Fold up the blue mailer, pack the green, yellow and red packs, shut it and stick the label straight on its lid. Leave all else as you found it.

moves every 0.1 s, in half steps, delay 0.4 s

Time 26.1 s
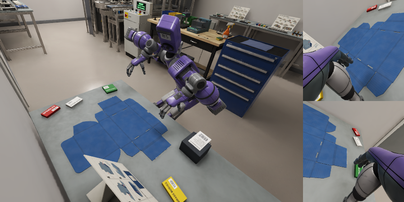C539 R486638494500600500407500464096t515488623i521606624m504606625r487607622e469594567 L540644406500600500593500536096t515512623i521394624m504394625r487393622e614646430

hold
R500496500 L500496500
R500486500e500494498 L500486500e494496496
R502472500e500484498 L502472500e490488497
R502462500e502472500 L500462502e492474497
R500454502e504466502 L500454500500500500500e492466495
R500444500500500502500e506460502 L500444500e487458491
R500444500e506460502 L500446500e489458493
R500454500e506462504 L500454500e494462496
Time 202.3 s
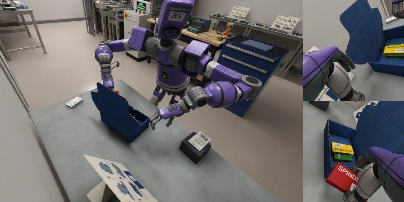C539 R450654448500600500534500406045t514512624i521571625m504572625r488571622e423615543 L524637375483599497597517518063t515492625i521414626m504415625r488414622e626593404

R535494457500464500500
R535492457500462500500
R536490455500464500500
R547490440500478500500
R558492425
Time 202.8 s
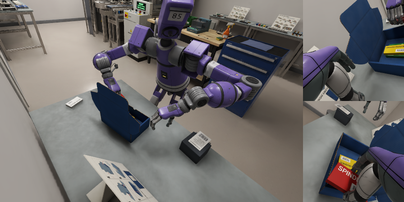C539 R459653436500600500565500424045t514512624i521571625m504572625r488571622e423627523 L524637375483599497597517518063t515492625i521414626m504415625r488414622e626593404

R552510428
R539526441
R520522468
hold
hold
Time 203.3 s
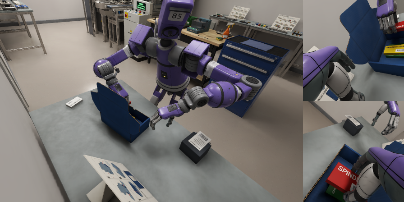C539 R472651420500600500580500439045t514512624i521571625m504572625r488571622e427631499 L524637375483599497597517518063t515492625i521414626m504415625r488414622e626593404

hold
R500500500
hold
R500518500
R498554500t502524496
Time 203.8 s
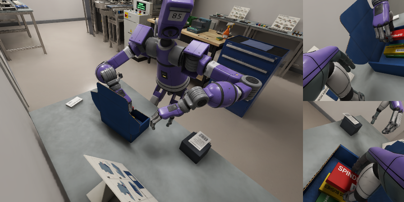C539 R476654415500600500579500439045t514512624i521571625m504572625r488571622e431633491 L524637375483598497597517518063t515492625i521414626m504415625r488414622e626593404

R498570500
R500564502
R500548502
R500536500
R500522500t500512499i500493499m500496499r500498500
Rt499500500i500499500m500499500r500500501
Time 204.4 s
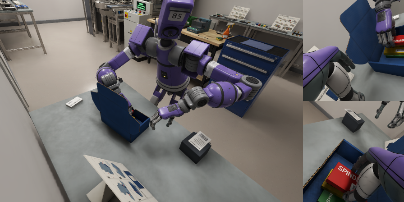C539 R476664415500600500579500439045t515512625i521571625m504571625r488571622e433637494 L524637375483598497597517518063t515492625i521414626m504415625r488414622e626593404

Rt500499500i500501500m500501500r500501500
Rt500499500i500502500m500502500r500502500
Rt500499500i500503500m500503500r500503499
Rt500499500i500504500m500504500r500504500
Rt500496500i500513500m500512500r500511500
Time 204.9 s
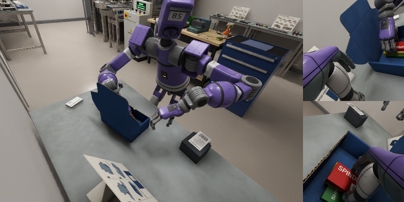C539 R476672415500600499579500439046t516510625i521571625m504571625r488571622e435639496 L524637375483598497597517518063t515492625i521414626m504415625r488414622e626593404

Rt500498500i500514500m500513500
Rt499500500i500513500m500512500
R500502500t500503500i500503500m500505500
Rt500504500i500498500m500498500
Ri500496500m500496500
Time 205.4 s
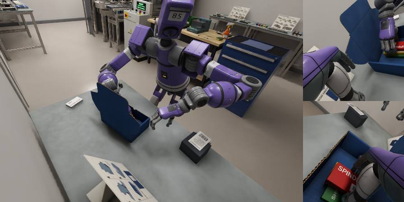C539 R476672415500600499579500439058t515507625i521579625m504579625r488580622e435639496 L524637375483598497597517518063t515492625i521414626m504415625r488414622e626593404

hold
Rt500502500
Rm500499500
R500482500
R500452500
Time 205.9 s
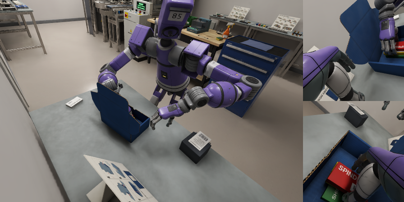C539 R476672415500600500579500439060t515509625i521584625m504584625r488584622e435640496 L524637375483598497597517518063t515492625i521414626m504415625r488414622e626593404

R500430500
R500424500
R500440500
R500472500
hold
hold
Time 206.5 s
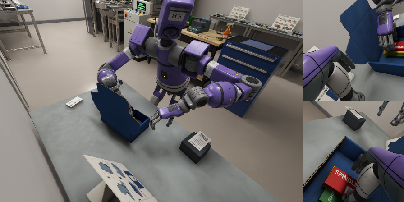C539 R476664415500600500579500439057t515511625i521583625m504583625r488584622e433637494 L524637375483598497597517518063t515492625i521414626m504415625r488414622e626593404

B499500500
B491500498
B477501495
B462502493
B451503491
B445504489
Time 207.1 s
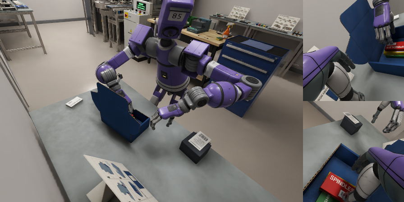C539 R476656415500600500579500439057t515511625i521583625m504583625r488584622e432634492 L524637375483598497597517518063t515492625i521414626m504415625r488414622e626593404

B445504489
R500500498 B451503490
B462502493
B476501495
hold
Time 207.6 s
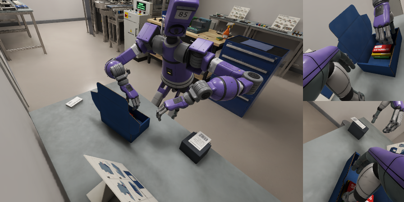C539 R486656433500600500577500437057t515511625i521583625m504583625r488584622e444634511 L534637392483599497597517515063t515492625i521414626m504415625r488414622e636593418

hold
hold
hold
hold
hold
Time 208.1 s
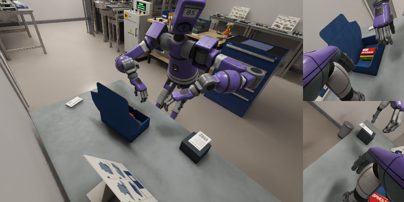C539 R496655449499600499576500435057t515511625i521583625m504583625r488584622e456634527 L542636407483598497598518512063t515492625i521414626m504415625r488414622e645593430

hold
hold
hold
hold
R500508500e502510500 L500508500e500516500
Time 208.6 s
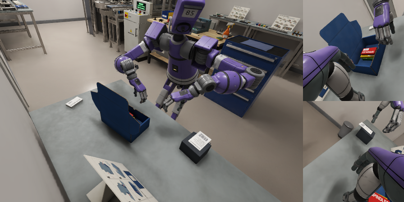C539 R495656448500600500576500435057t515511625i521583625m504583625r488584622e455634527 L542637406483598498598517513063t515492625i521414626m504415625r488414622e644593429

R500520500e506528498 L500520500e498540500
R500526500e506538496 L500528500e498554500
R500518500e504530496 L500518500e498550500
R500504500e502512496 L500502500e498534502
R500498500
